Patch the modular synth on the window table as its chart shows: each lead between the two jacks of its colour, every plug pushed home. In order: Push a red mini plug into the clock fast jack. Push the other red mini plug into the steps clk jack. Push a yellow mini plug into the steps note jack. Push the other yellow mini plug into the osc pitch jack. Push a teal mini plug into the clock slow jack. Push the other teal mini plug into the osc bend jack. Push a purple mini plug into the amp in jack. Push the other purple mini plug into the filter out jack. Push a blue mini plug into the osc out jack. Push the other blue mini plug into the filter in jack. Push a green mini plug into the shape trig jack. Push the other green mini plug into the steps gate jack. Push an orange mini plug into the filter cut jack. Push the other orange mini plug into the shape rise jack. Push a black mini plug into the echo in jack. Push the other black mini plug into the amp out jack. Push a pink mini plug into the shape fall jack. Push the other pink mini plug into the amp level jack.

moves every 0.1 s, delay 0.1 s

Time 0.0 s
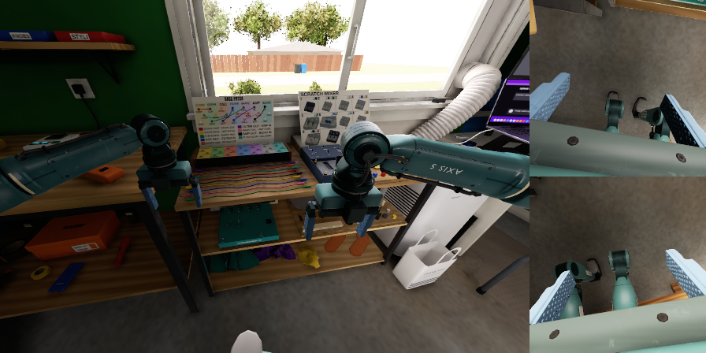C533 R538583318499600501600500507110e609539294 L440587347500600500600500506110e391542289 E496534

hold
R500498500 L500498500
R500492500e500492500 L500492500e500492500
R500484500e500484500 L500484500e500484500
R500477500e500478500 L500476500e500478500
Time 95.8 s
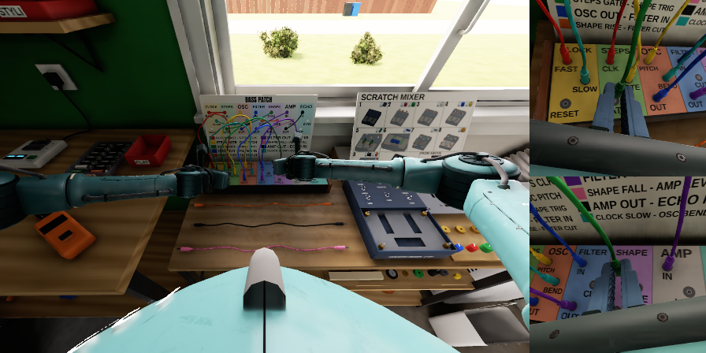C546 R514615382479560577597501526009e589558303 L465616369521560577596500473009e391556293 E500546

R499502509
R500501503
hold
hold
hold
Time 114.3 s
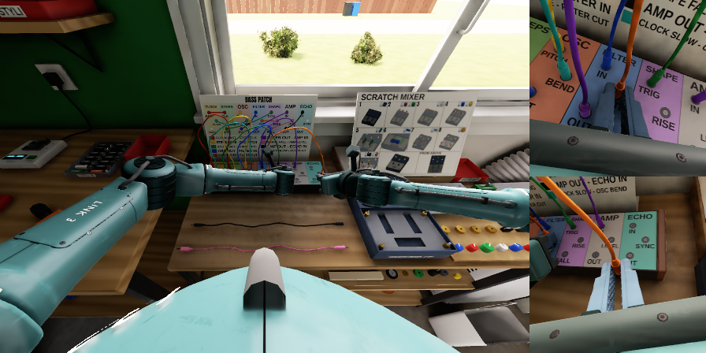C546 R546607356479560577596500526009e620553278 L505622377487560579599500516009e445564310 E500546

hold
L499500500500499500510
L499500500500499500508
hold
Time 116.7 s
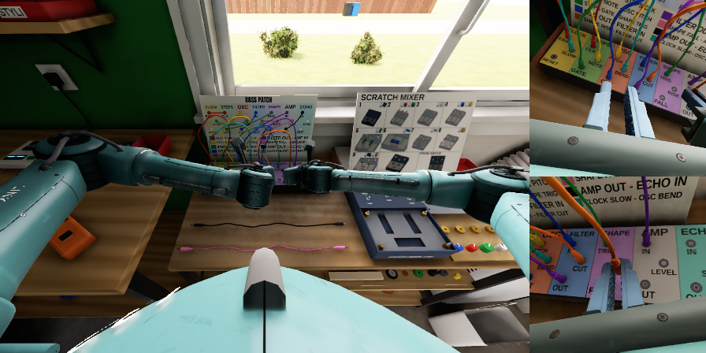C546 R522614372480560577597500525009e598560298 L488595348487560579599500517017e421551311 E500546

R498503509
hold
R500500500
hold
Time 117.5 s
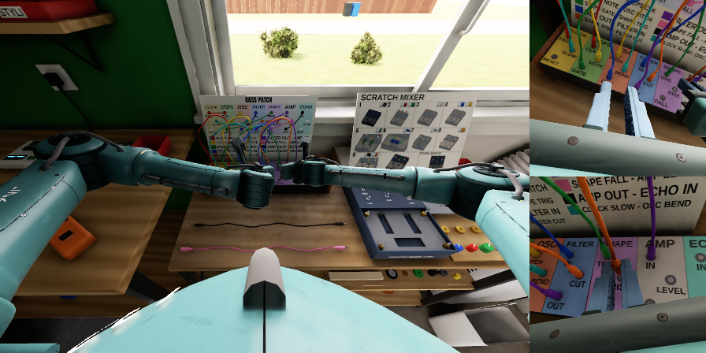C546 R521616378480560577597500525009e594561299 L488595348487560579599500517017e421551311 E500546

R500507501
R500506501
R500506500
R500505499
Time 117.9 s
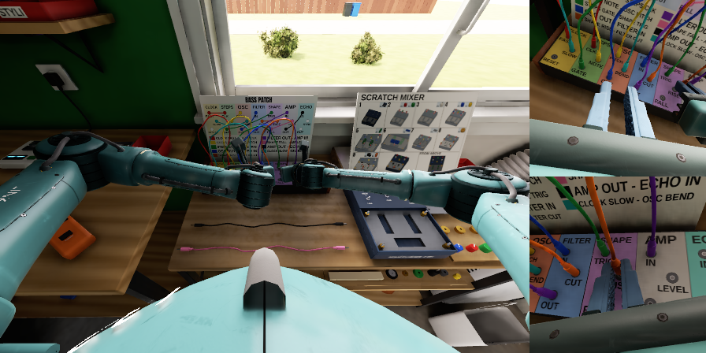C546 R520619378480560577597500525009e594563299 L488595348487560579599500517017e421551311 E500546

hold
hold
R501507500
R501511499
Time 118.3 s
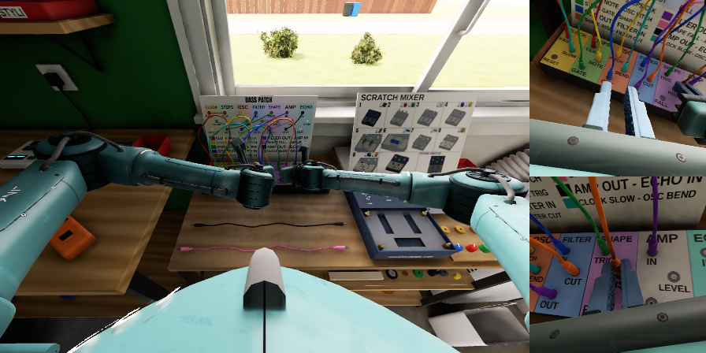C546 R520620378479560577597500525009e593563299 L488595348487560579599500517017e421551311 E500546

R501514499
R501514498
R501515498e497503501
R502516497
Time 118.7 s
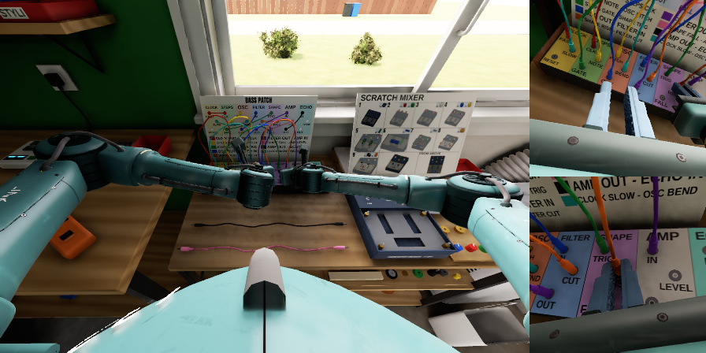C546 R520621378479558579597500525009e593565299 L488595348487560579599500517017e421551311 E500546

R502513498
R501512499
R501506500
R501501500
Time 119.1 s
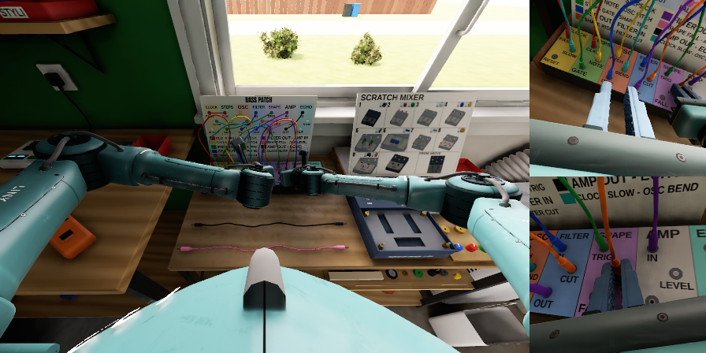C546 R520622378479558579597500525009e593565299 L488595348487560579599500517017e421551311 E500546

R501499500
hold
hold
hold
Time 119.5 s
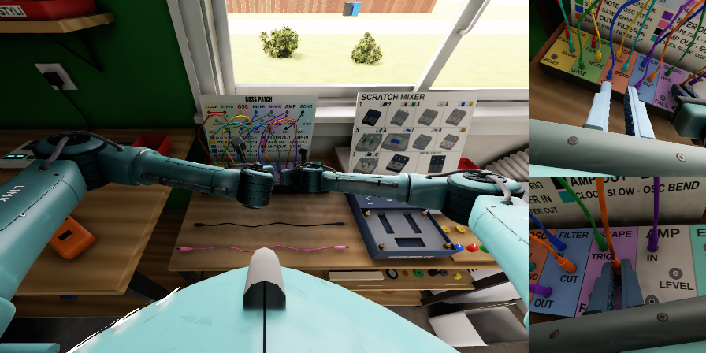C546 R520622378479560577597500526009e593564299 L488595348487560579599500517017e421551311 E500546

R500499500500500500510
R500499500500500500508
hold
hold
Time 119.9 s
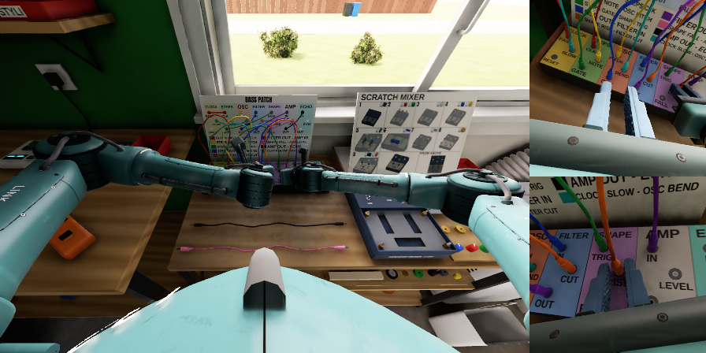C546 R520622378479560577597500526017e593564299 L488595348487560579599500517017e421551311 E500546

L500501500499500500504
R501498497 L498502499498502502500
R503495492 L496503498496504504500
R505490484500500499500 L492506496492507506500
R506485476498498497500 L489508494489509508500
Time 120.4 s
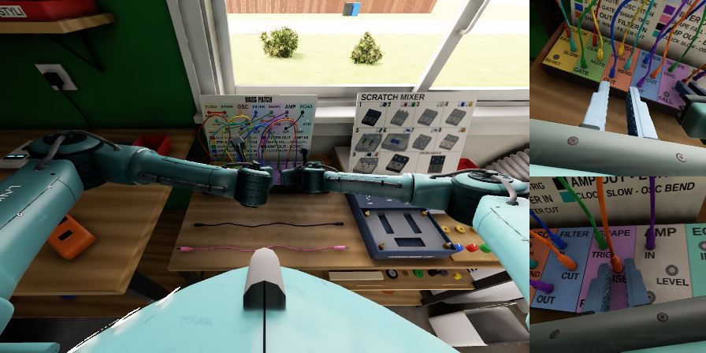C546 R521620375480560577597500525017e594564298 L487596348487563577599504513021e420550310 E500546

R509481467496496494500e519479495 L487510493488510510500
R511480461493495492504 L487511493487511511500
R513484462491493489500 L487510493487511511500
R513490467490492487500 L486510492487511510500
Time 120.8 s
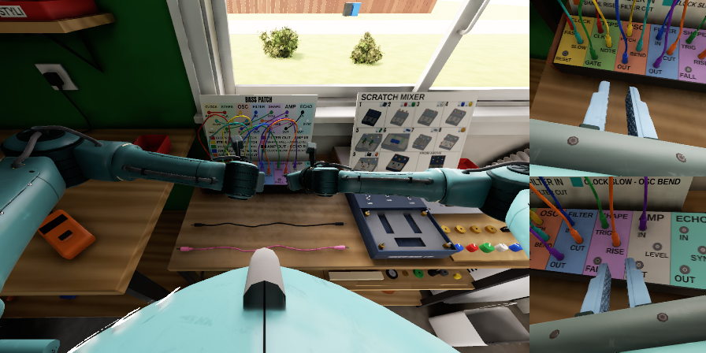C546 R525612361481567572595494531021e602556296 L482600345488573567598520496021e414548309 E500546

R514497476490491486500 L485511492486511510500
R514503483489491486500 L485510493486511511500
R514506487488491486500 L486509493487511511500
R514507488488491486500 L486510492487511510500
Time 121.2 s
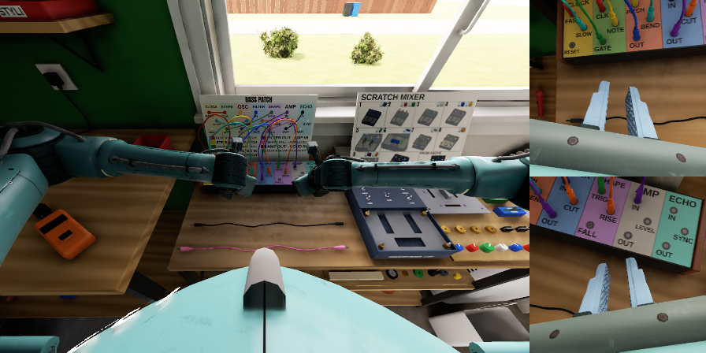C546 R531612352487580559587481545021e606548295 L476604342485583554591532475021e410545307 E500546

R514506488489490486500e497484504 L485510492487511510500e494493498
R515506488489490486500e496484504 L485509492487511511500e498492500
R515505488489491486500 L485509493487511511500e500494500
R516505488489491486500 L485509493487511511500e500497500
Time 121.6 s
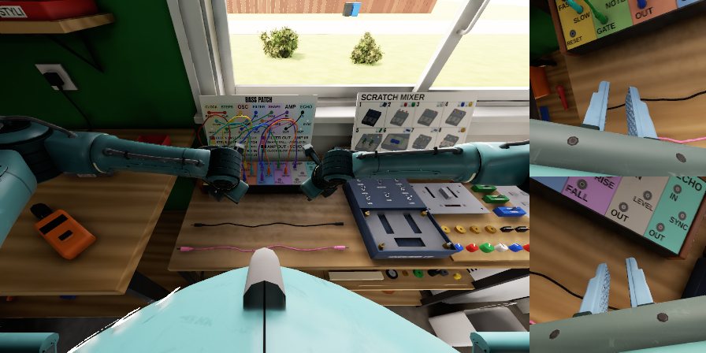C546 R537614347497590544575473560021e605542296 L470608339480589541580539455021e408542307 E500546

R515505488489491486500 L484509492487511510500e500495500
R515505487489491485500 L484508492487511510500e500497500
R515505488489490485500 L485508493487511511500
R516505489489490486500 L485509492487511511500
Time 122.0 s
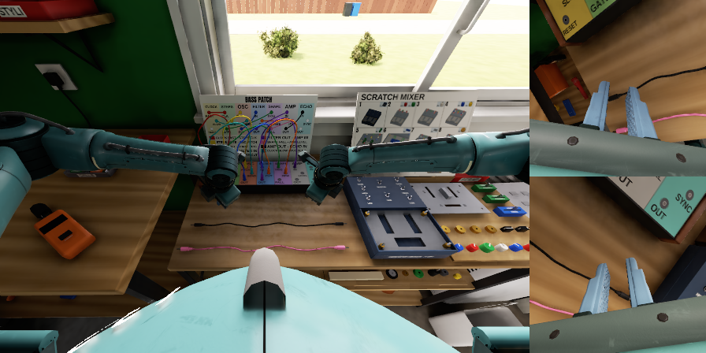C546 R543616341511595530560470574021e603538298 L463611336471592528565540436021e407540307 E500546

R516505488489491486500 L485508492487511511500
R516504488489491486500 L484508492487511511500
R515503488489491486500 L484508493487511511500
R516503489489491486500 L485508493487511510500
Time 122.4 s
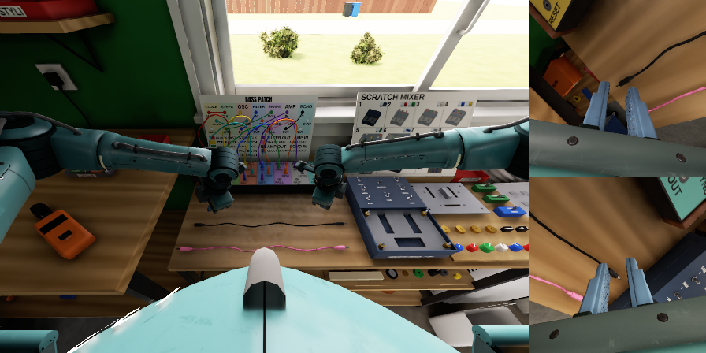C546 R550618337527595517543472586021e599537301 L457615333460590517547536419021e409540307 E500546

R516503489490491486500 L485507493487511510500
R516503489490491486500 L484507493487511511500
R516503489489490485500 L484508493487511511500
R515504489489490485500 L485509494487511511500
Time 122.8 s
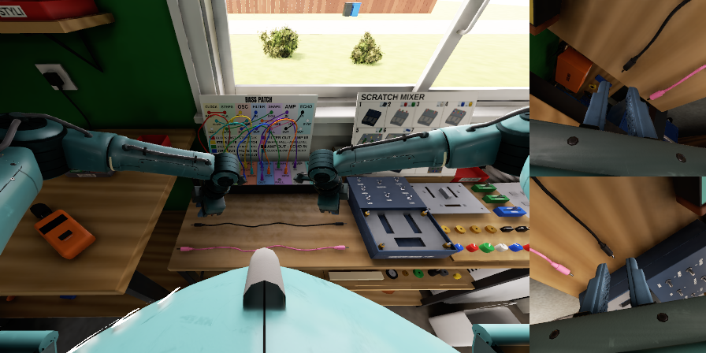C546 R556619332544589508526479594021e595536303 L450618330448585508528525407021e411541308 E500546

R513508490489491486500 L488512495488511511500
R511512493489491486500 L491516496488511511500
R508518496490491486500e474511511 L495520498488510510500
R504522498491492487500 L496522499488509509500
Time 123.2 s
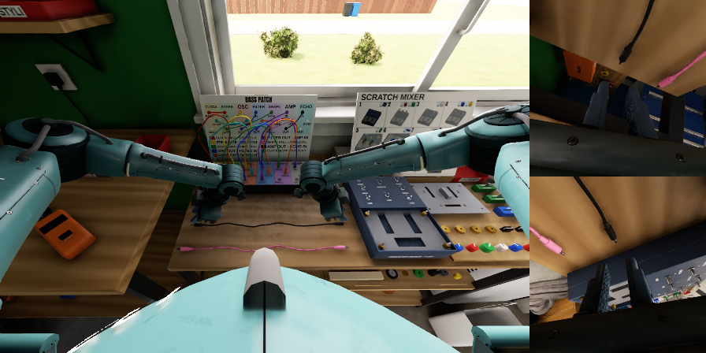C546 R561623328561579501510491599021e589538306 L445624328436577502510511401021e415544310 E500546

R502520500493494490500 L498518499491508507500
R501514500495496494500 L499512500494506505500
R500506500497497497500 L500506500
R500502500
